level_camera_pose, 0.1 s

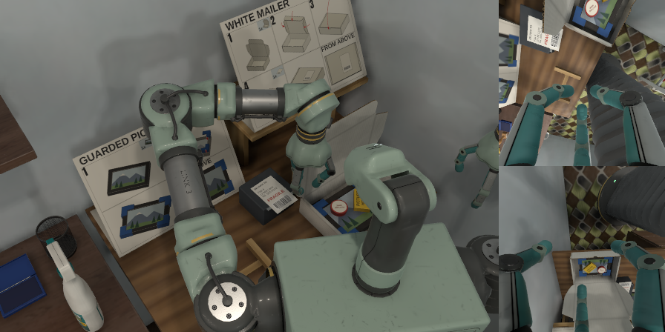R 510 877 727, -4 100 2, -100 -4 -7, 99, tips 0 -58 147, 50 28 147, -50 29 147. L 122 887 742, 0 100 -1, 100 0 -2, 30, tips 0 23 146, 20 -11 146, -20 -11 146. Base. Camera 2056, 0 75 67, 100 0 0
R627719432496600502400496493099t500500500i500500500m500500500 L531722435500600499600500498030t500500500i500500500m500500500 B500500500

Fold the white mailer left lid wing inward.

R618712447495600502402496482100t500501500 L529722454500600500584500554030
